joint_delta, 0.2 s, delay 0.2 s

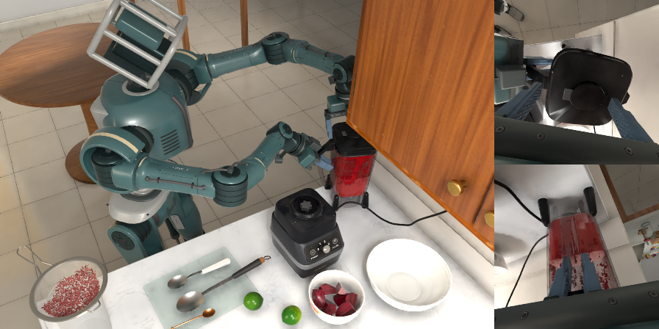R joints 89 -1 -100 84 -138 61 -103, 548 154 156, 68 32 -66, -42 91 1, 16. L joints 106 24 -91 63 94 -97 -27, 597 173 288, 13 5 -99, 90 41 13, 103. Torso joints 489. Base. Camera 680 -981 1165, -25 70 -67, 95 31 -3

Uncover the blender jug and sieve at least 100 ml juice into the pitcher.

R497506497513468498523484 L489508482520503526511500 T501 B500500500
